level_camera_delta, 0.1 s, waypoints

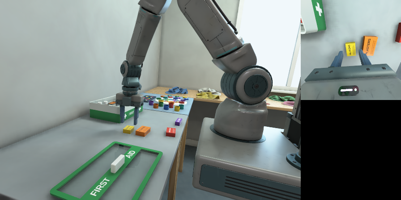R -79 247 710, 0 100 0, 97 0 -25, 50. Base. Camera 1097, 1 20 98, 100 -6 0

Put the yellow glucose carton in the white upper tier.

R500515500 B500500500
